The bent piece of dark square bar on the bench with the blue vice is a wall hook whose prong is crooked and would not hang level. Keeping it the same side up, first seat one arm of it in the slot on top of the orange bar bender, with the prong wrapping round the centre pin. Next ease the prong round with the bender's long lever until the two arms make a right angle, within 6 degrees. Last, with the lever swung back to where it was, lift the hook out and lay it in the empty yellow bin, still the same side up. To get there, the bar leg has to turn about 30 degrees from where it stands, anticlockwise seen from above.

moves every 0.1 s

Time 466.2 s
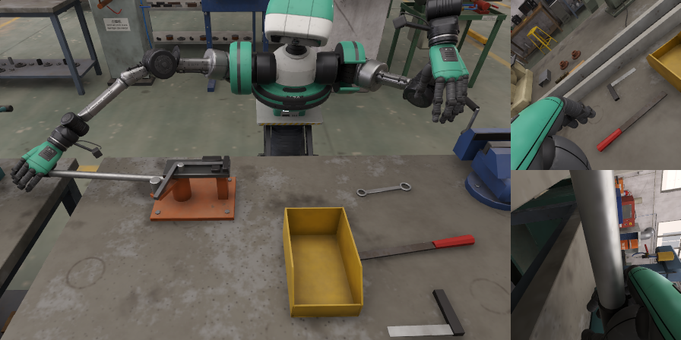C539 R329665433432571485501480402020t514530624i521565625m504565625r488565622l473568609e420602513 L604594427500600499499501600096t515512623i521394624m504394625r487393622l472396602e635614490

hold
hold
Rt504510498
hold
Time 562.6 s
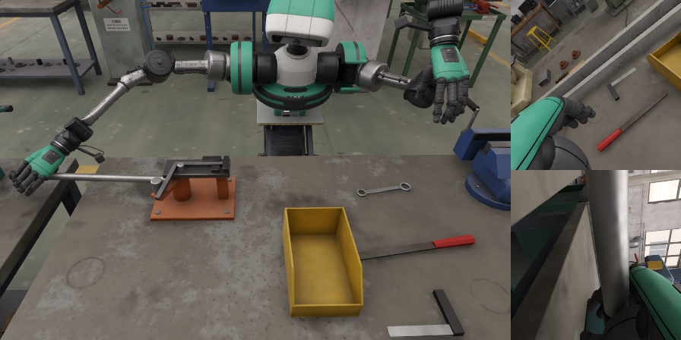C539 R332664428429567477507474404022t515528625i521565625m504565625r488565622l473568609e415608519 L605594426500600500499500600096t515512623i521394624m504394625r487393622l472396602e635614490

hold
Rt500510498
hold
hold
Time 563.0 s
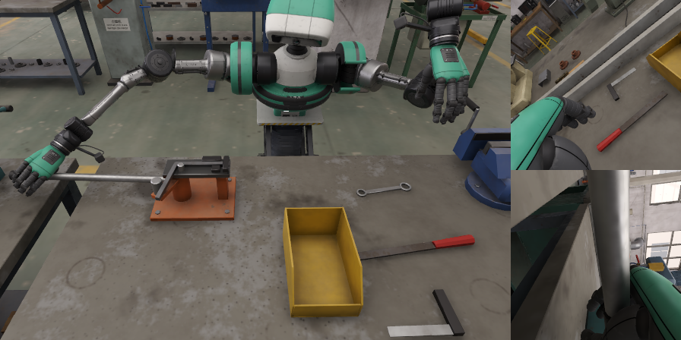C539 R332665428429567477508476403020t514530624i521565625m504565625r488565622l473568609e416607518 L604594426500600500499500600096t515512623i521394624m504394625r487393622l472396602e635614490

Rt501508499
Rt502507499
Rt503506500 L500502495
L501502495
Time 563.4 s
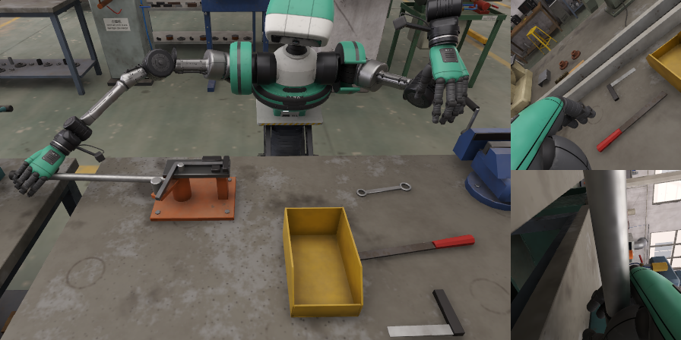C539 R333665428431569478508476403019t512531624i521565625m504565625r488565622l473568609e417605516 L604595426500600500499500600096t515512623i521394624m504394625r487393622l472396602e635614490

Rt504506500
hold
Rt505507499
hold
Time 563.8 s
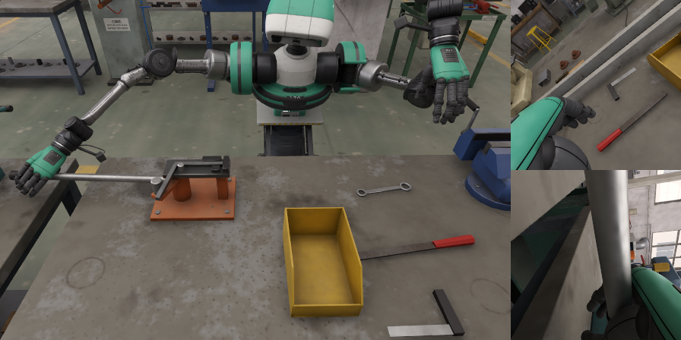C539 R334666428431570478507477403021t513529625i521565625m504565625r488565622l473568609e417604516 L604594426500600500499500600096t515512623i521394624m504394625r487393622l472396602e635614490

Rt505507499
hold
hold
hold
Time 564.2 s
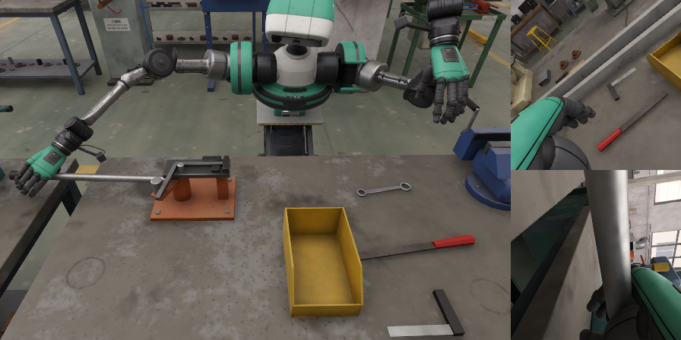C539 R334665428431569478507477403021t516529624i521565625m504565625r488565622l473568609e417604516 L604594426500600500499500600096t515512623i521394624m504394625r487393622l472396602e635614490

hold
hold
hold
hold
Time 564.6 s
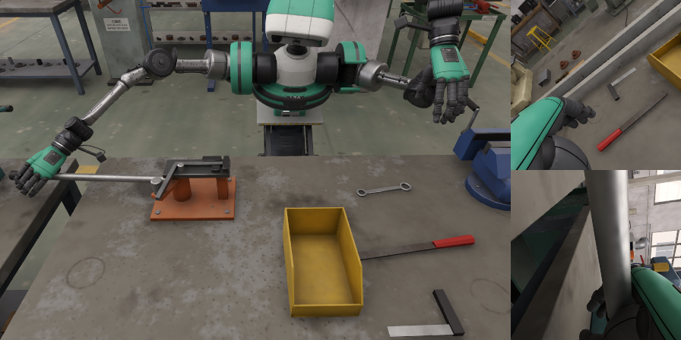C539 R334665428431569478507477403021t516528624i521565625m504565625r488565622l473568609e417605517 L605594426500600500499500600096t515512623i521394624m504394625r487393622l472396602e635614490

Rt502508499
hold
hold
hold
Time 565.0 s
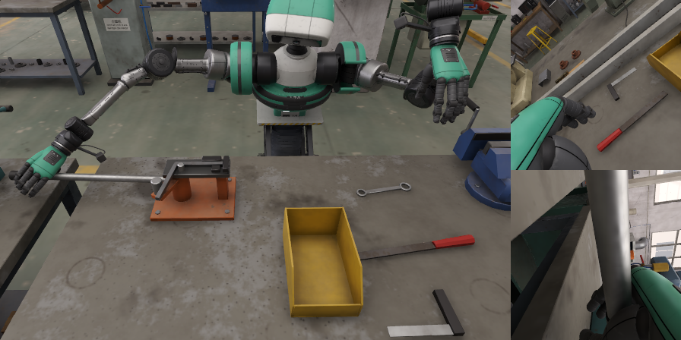C539 R334665428431569478507477403021t516529624i521565625m504565625r488565622l473568609e417605517 L605594426500600500499500600096t515512623i521394624m504394625r487393622l472396602e635614490

R504500487
hold
Rt501508499
hold
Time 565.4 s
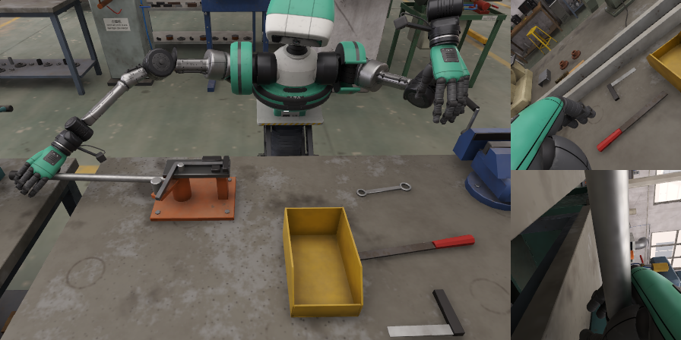C539 R334665428431569478507477403021t516529624i521565625m504565625r488565622l473568609e417605517 L604594426500600500499500600096t515512623i521394624m504394625r487393622l472396602e635614490

Rt501508500
hold
hold
Rt501510499
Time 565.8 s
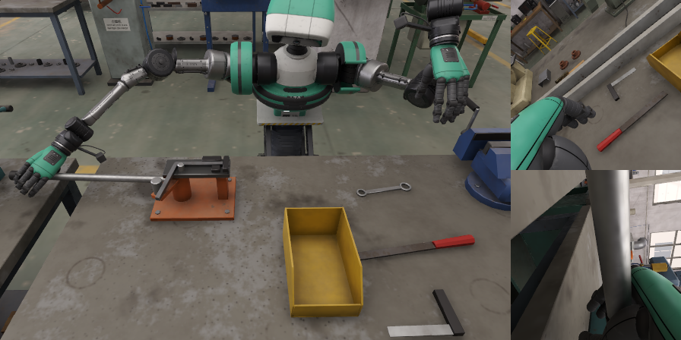C539 R334665428430568478508477403023t515526625i521565625m504565625r488565622l473568609e417605517 L604594426500600500499500600096t515512623i521394624m504394625r487393622l472396602e635614490

hold
Rt501511498
Rt501512498
Rt500511498
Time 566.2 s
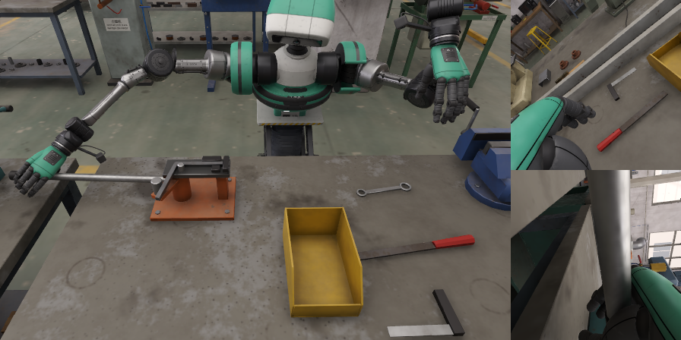C539 R334665428430568478508476403022t516528625i521565625m504565625r488565622l473568609e416606518 L605594426500600500499500600096t515512623i521394624m504394625r487393622l472396602e635614490

hold
Rt499510498
R506502487
hold
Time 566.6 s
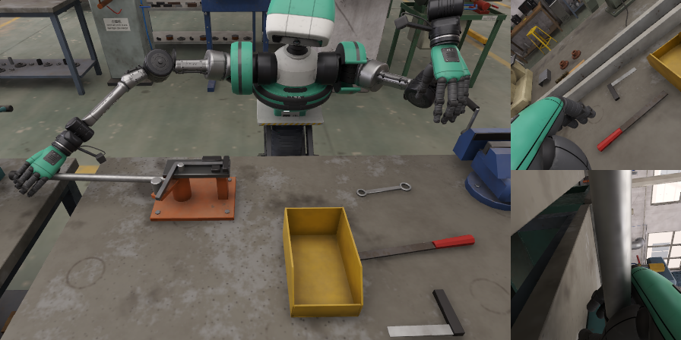C539 R333664427429567478508476403021t517529624i521565625m504565625r488565622l473568609e416607519 L605594426500600500499500600096t515512623i521394624m504394625r487393622l472396602e635614490

Rt498510499 L499503495
R507504487t497510499
hold
Rt496511498 L497502494
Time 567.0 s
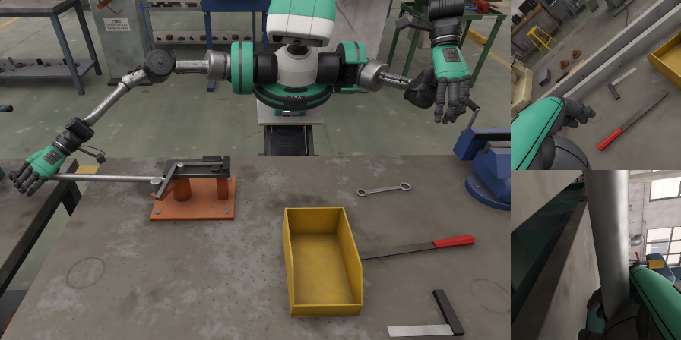C539 R333664428429567479505475403021t517529625i521565625m504565625r488565622l473568609e416608519 L606595427500600500499500600096t515512623i521394624m504394625r487393622l472396602e635614490

hold
R509503485t496510498
hold
Rt496509499
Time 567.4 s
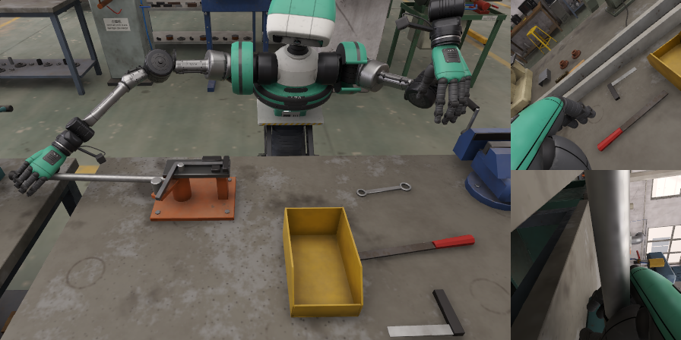C539 R333665428429567480504476403020t516530624i521565625m504565625r488565622l473568609e415607519 L605595426499600500499500600096t515512623i521394624m504394625r487393622l472396602e635614490

hold
R508503484t495509499
Rt496509498
R497505496501500500500t496509498i500499500m500499500l500499500
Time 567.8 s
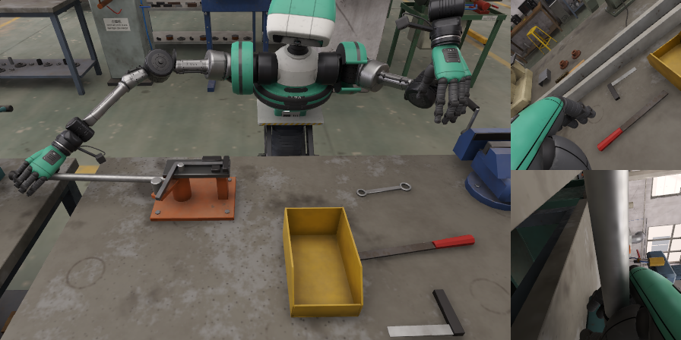C539 R332664428429567480504476403020t514530625i521565625m504565625r488565622l473568609e416607519 L605595426499600500499500600096t515512623i521394624m504394625r487393622l472396602e635614490

R498507496501500499500
L496501496
R509504494503501498500t500504499
R506502494t502502500
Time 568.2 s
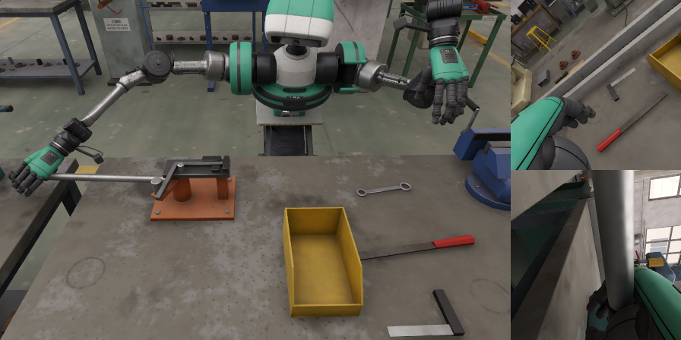C539 R331666429430568478505474403014t510535623i521564625m504564625r488565622l473567609e415608520 L604595426500600500499500600096t515512623i521394624m504394625r487393622l472396602e635614490

Rt503500500
R503502494504502500500t504499501i500501500m500501500
R502501493506502500500t505498501
R501498492506503501500t504498501
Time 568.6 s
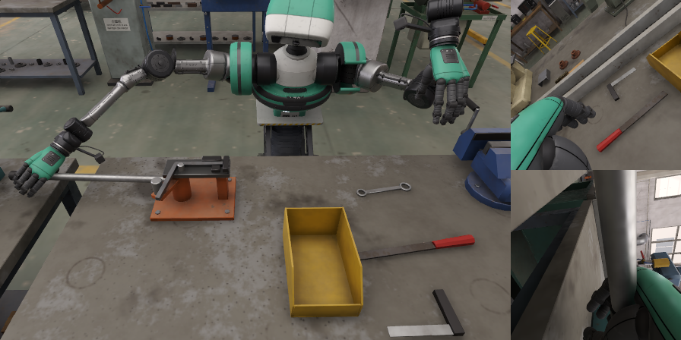C539 R332667429431570481505478403017t513532624i521565625m504565625r488565622l473567609e418605515 L604595426500600500499500600096t515512623i521394624m504394625r487393622l472396602e635614490

R500498491t504498500
R500498491501502501500
hold
Rt500503500
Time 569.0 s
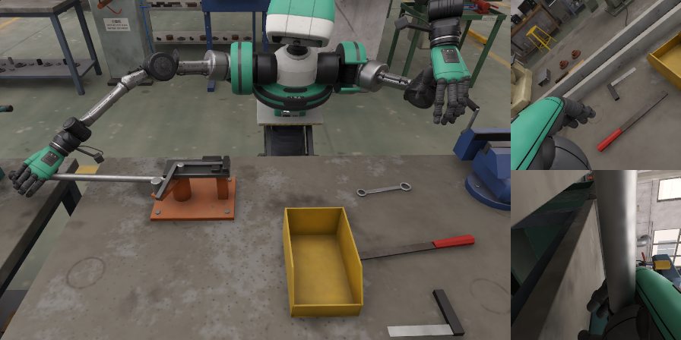C539 R331666428429568481506479402023t517527625i521565625m504565625r488565622l473567609e419606514 L605595426500600500499500600096t515512623i521394624m504394625r487393622l472396602e635614490

Rt499504500
R502501491t498505500
hold
R504502492t497507499
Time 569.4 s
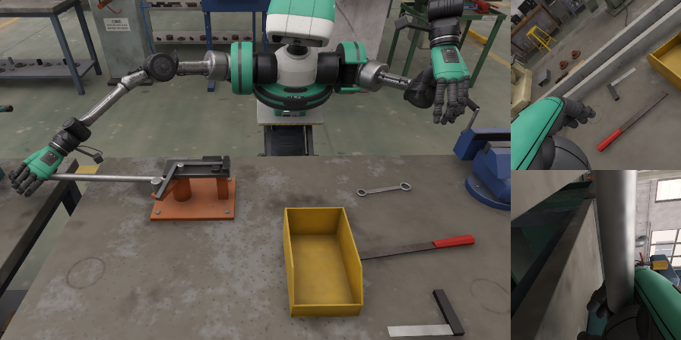C539 R331665428428567481506479403024t517525625i521565625m504565625r488565622l473567609e418606514 L605595426500600500499500600096t515512623i521394624m504394625r487393622l472396602e635614490

hold
R505503493t497508499
hold
Rt498508499
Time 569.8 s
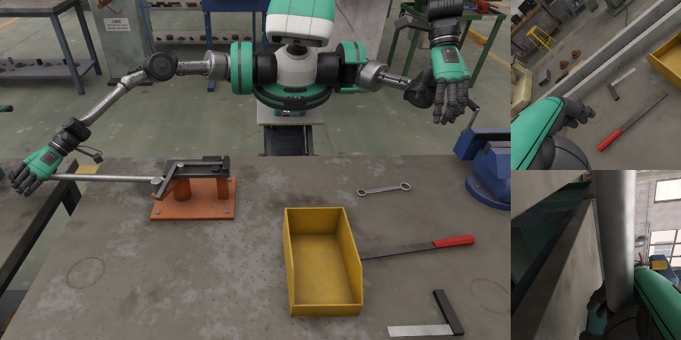C539 R330665428428567480506478403023t515527625i521565625m504565625r488565622l473567609e418606514 L605595426500600500499500600096t515512623i521394624m504394625r487393622l472396602e635614490

R505503492
Rt499507499
hold
hold
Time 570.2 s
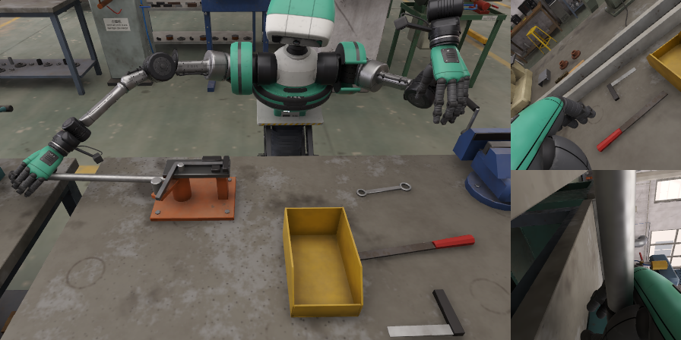C539 R331665428429567480506478403021t514529624i521565625m504565625r488565622l473567609e418606514 L604595426500600500499500600096t515512623i521394624m504394625r487393622l472396602e635614490

Rt500506499
hold
R505502491
hold
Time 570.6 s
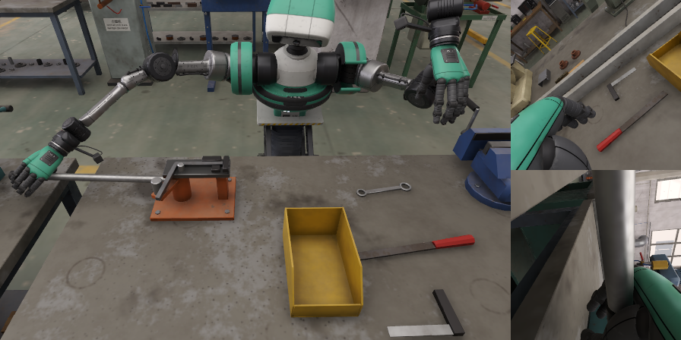C539 R331665428429568480506478403020t514530624i521565625m504565625r488565622l473567609e418606514 L604595426500600500499500600096t515512623i521394624m504394625r487393622l472396602e635614490

hold
hold
Rt501505499
hold
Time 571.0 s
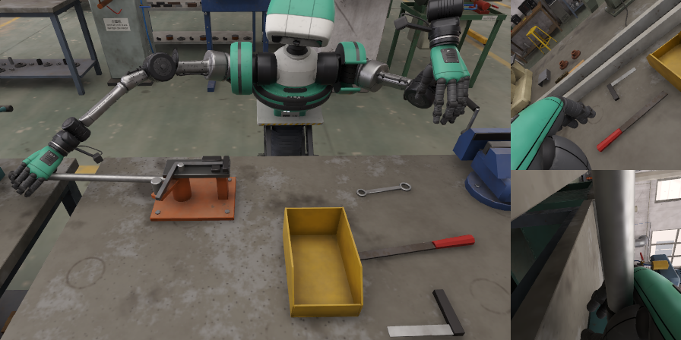C539 R331665428429568480506478403020t514530624i521565625m504565625r488565622l473567609e418606514 L604595426500600500499500600096t515512623i521394624m504394625r487393622l472396602e635614490

R505502490t501504500
hold
Rt500504500
hold
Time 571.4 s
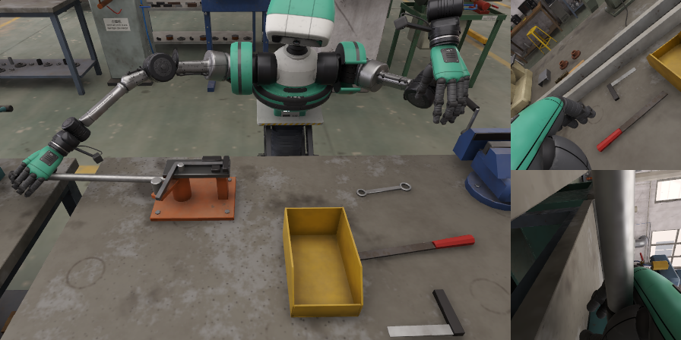C539 R331665428429568480507478403022t515528625i521565625m504565625r488565622l473567609e418606513 L604595426500600500499500600096t515512623i521394624m504394625r487393622l472396602e635614490

hold
R506502490
hold
hold
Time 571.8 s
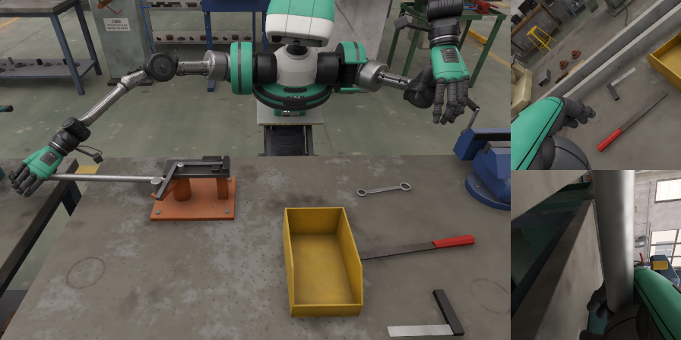C539 R331665428429568480507478403022t515528625i521565625m504565625r488565622l473567609e418606514 L604595426500600500499500600096t515512623i521394624m504394625r487393622l472396602e635614490

hold
Rt500506499
hold
Rt499507499
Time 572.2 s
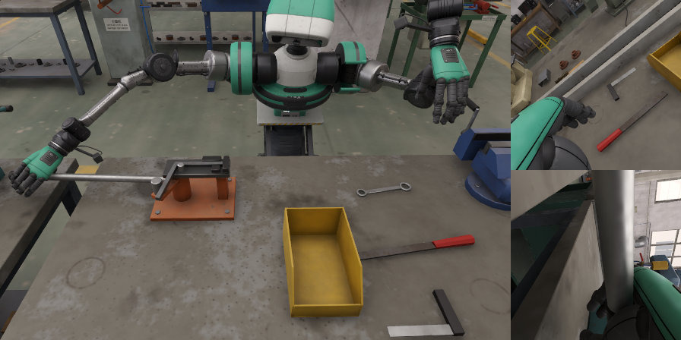C539 R331665428429568480507478403021t515529624i521565625m504565625r488565622l473567609e418606514 L604595426500600500499500600096t515512623i521394624m504394625r487393622l472396602e635614490

R506502489
hold
hold
hold
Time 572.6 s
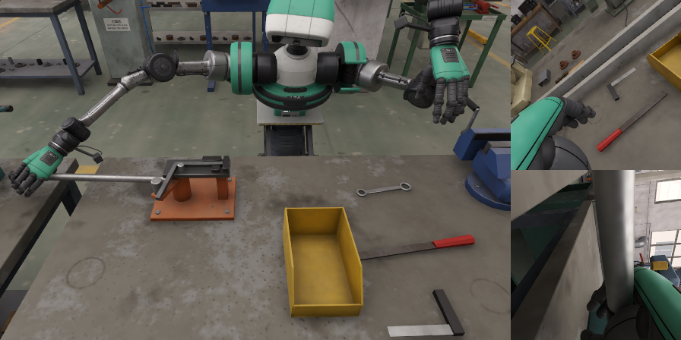C539 R331665428429568480507478403021t514529624i521565625m504565625r488565622l473567609e418606513 L604595426500600500499500600096t515512623i521394624m504394625r487393622l472396602e635614490

hold
Rt501506500
R507502489
hold
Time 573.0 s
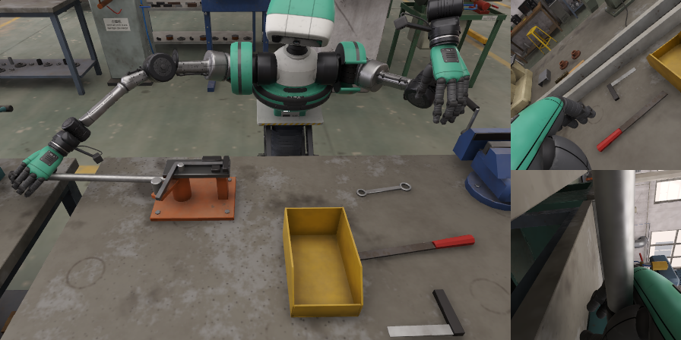C539 R331665428429568480507478403022t515528625i521565625m504565625r488565622l473567609e418606514 L604595426500600500499500600096t515512623i521394624m504394625r487393622l472396602e635614490

R507502489504503498500
hold
hold
R507502489t500508499
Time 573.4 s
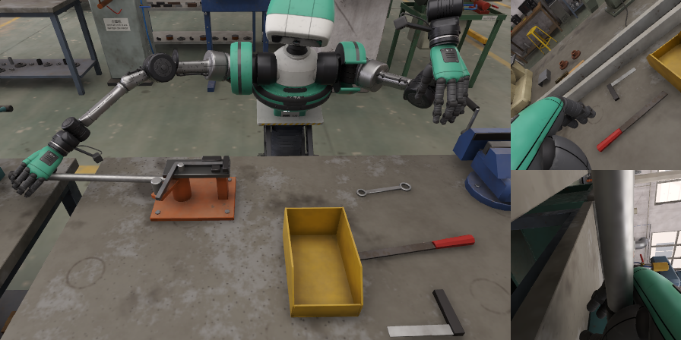C539 R331665428430568479508478403022t515528625i521565625m504565625r488565622l473567609e419606513 L604595426500600500499500600096t515512623i521394624m504394625r487393622l472396602e635614490

hold
hold
R507502488t501508498
hold
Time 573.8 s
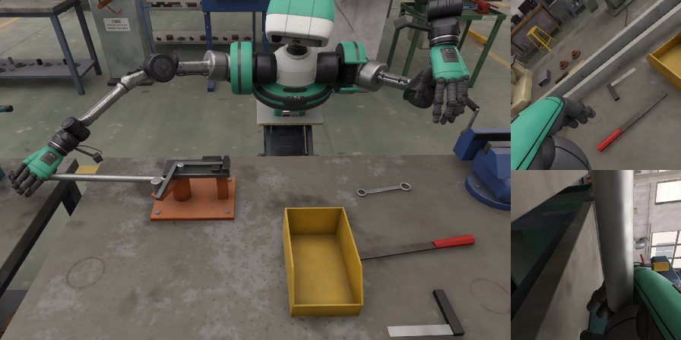C539 R331666428430568479507478403021t515529625i521565625m504565625r488565622l473567609e419606513 L604594426500600500499500600096t515512623i521394624m504394625r487393622l472396602e635614490

R507502488503504499500
hold
Rt501505500
hold
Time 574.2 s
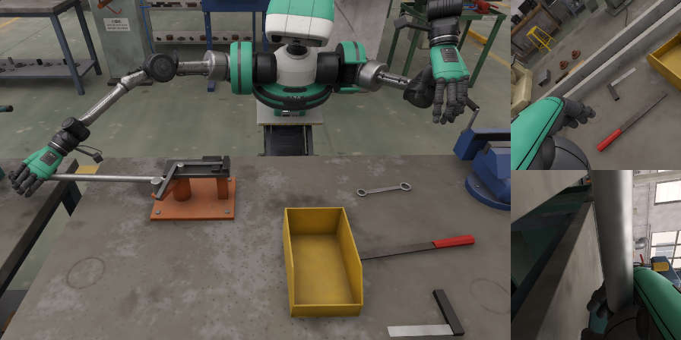C539 R331666428430568479508478403019t515530624i521565625m504565625r488565622l473567609e419606513 L604594426500600500499500600096t515512623i521394624m504394625r487393622l472396602e635614490

R507502488
hold
hold
Rt502506499
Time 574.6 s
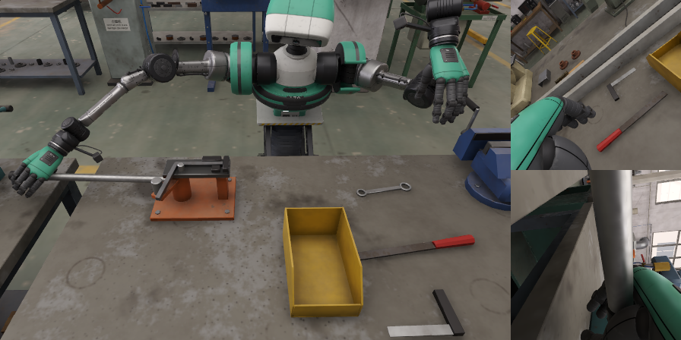C539 R331666428431569479507478403021t514529624i521565625m504565625r488565622l473567609e419606513 L604594426500600500499500600096t515512623i521394624m504394625r487393622l472396602e635614490

hold
Rt503506499
R507501487t503505500
hold
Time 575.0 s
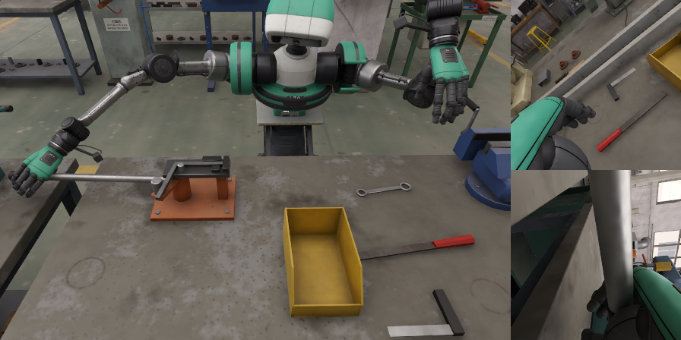C539 R331666428431570480507479403020t514530624i521565625m504565625r488565622l473567609e419605512 L604595426500600500499500600096t515512623i521394624m504394625r487393622l472396602e635614490

Rt503504500
hold
Rt504505500
hold
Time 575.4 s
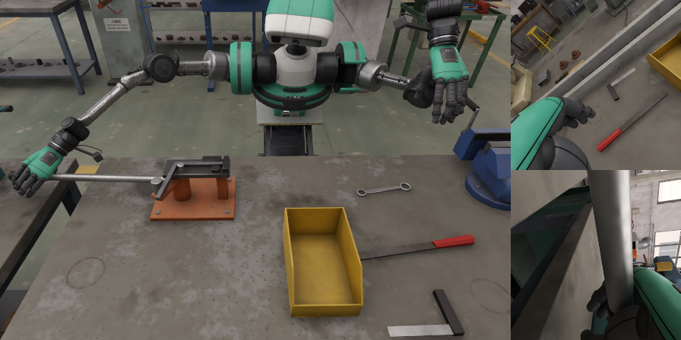C539 R331666428432570480507479403021t514529624i521565625m504565625r488565622l473567609e420605512 L604595426500600500499500600096t515512623i521394624m504394625r487393622l472396602e635614490

hold
R506500486t504506499
hold
hold
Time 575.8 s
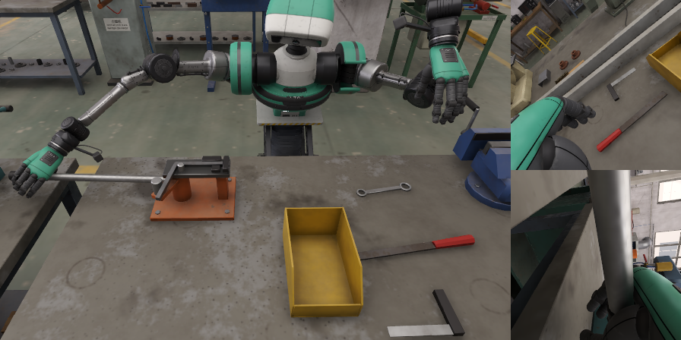C539 R332666428432570480507479403021t515529624i521565625m504565625r488565622l473567609e420605512 L604594426500600500499500600096t515512623i521394624m504394625r487393622l472396602e635614490

R506500486
R506500486502504502500t503506500
hold
R506500486
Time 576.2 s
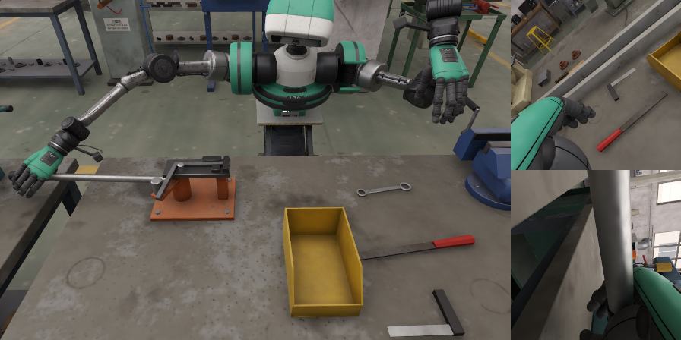C539 R332666428432570479508478403021t515528625i521565625m504565625r488565622l473567609e419605512 L604594426500600500499500600096t515512623i521394624m504394625r487393622l472396602e635614490

hold
hold
R507500486
hold
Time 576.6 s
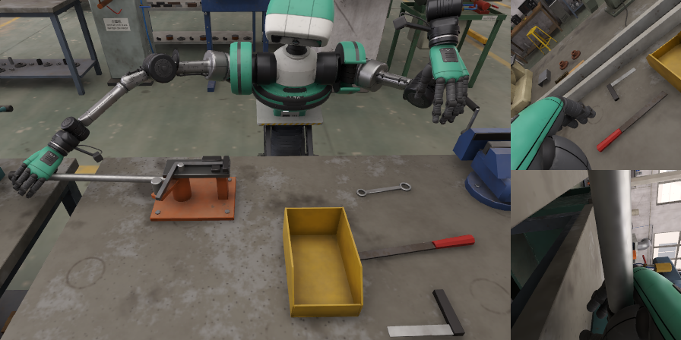C539 R332666428432570479508478403022t515528625i521565625m504565625r488565622l473567609e419605512 L604594426500600500499500600096t515512623i521394624m504394625r487393622l472396602e635614490

hold
R507500485503504502500
R507500484
hold
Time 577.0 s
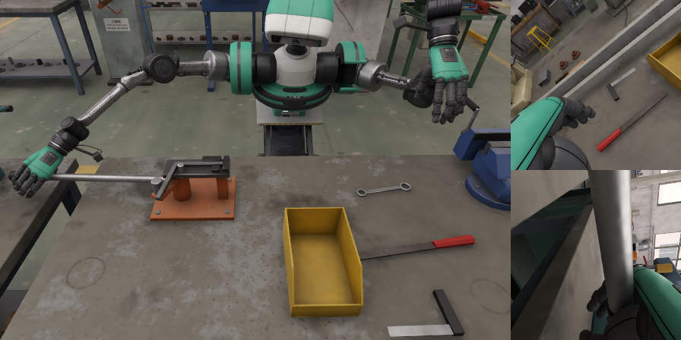C539 R332666428432570479508479403022t515528625i521565625m504565625r488565622l473567609e420606511 L604594426500600500499500600096t515512623i521394624m504394625r487393622l472396602e635614490

R508500484t502507499
hold
hold
Rt503507499
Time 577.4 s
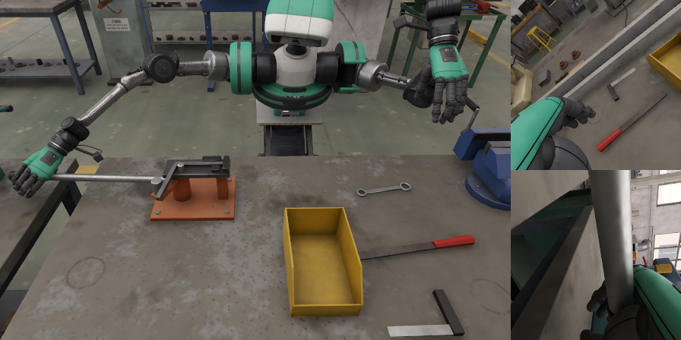C539 R332666428432570478509478403021t515529624i521565625m504565625r488565622l473567609e419606512 L604594426500600500499500600096t515512623i521394624m504394625r487393622l472396602e635614490

hold
hold
hold
hold
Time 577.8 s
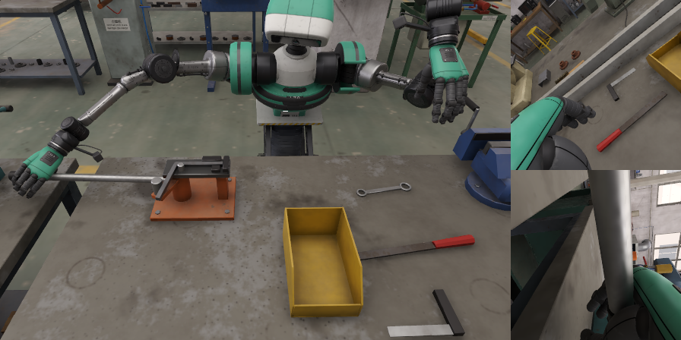C539 R332666428432570478509478403020t515529624i521565625m504565625r488565622l473567609e420606512 L604594426500600500499500600096t515512623i521394624m504394625r487393622l472396602e635614490

R508500484
hold
hold
hold
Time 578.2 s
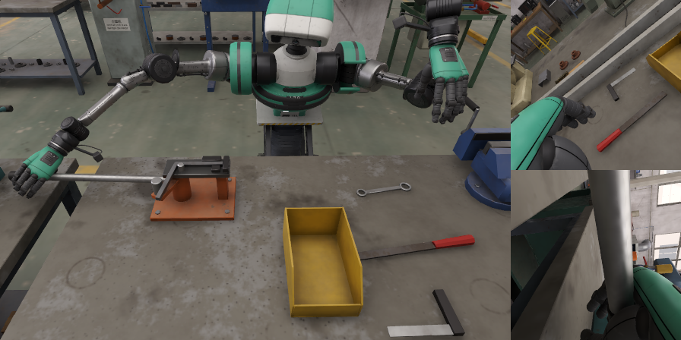C539 R332666428432570478509478403021t515529624i521565625m504565625r488565622l473567609e420605512 L604594426500600500499500600096t515512623i521394624m504394625r487393622l472396602e635614490

hold
hold
R508499483
Rt504506500
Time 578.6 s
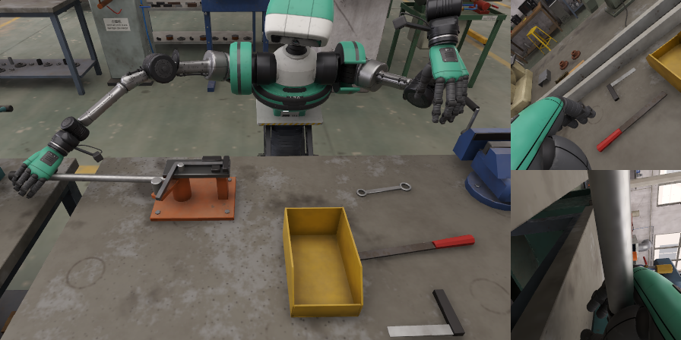C539 R332666428432570478509479403021t515529624i521565625m504565625r488565622l473567609e420605511 L604594426500600500499500600096t515512623i521394624m504394625r487393622l472396602e635614490

hold
hold
hold
hold
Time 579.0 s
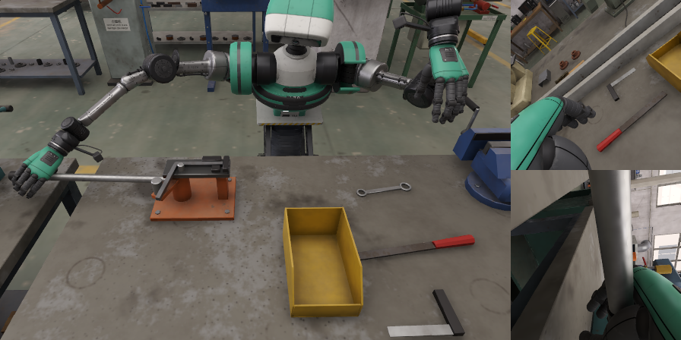C539 R332666427432570478509478403023t515527625i521565625m504565625r488565622l473567609e419606512 L604594426500600500499500600096t515512623i521394624m504394625r487393622l472396602e635614490

hold
Rt503509499
hold
hold
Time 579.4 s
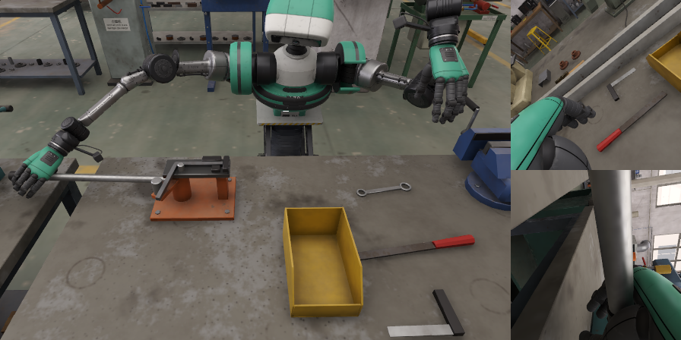C539 R332666427432569478509478403023t515527625i521565625m504565625r488565622l473567609e419606512 L604594426500600500499500600096t515512623i521394624m504394625r487393622l472396602e635614490

R509500483t503510498
hold
hold
Rt502508499
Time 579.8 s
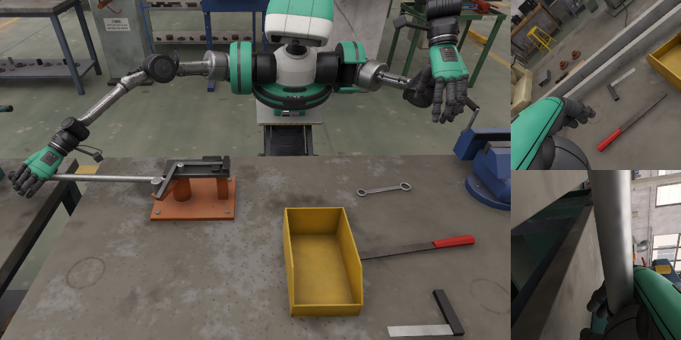C539 R332666427432569478509478403020t516530624i521565625m504565625r488565622l473567609e419606512 L604594427500600500499500600096t515512623i521394624m504394625r487393622l472396602e635614490

hold
Rt502507500
Rt502507500
hold
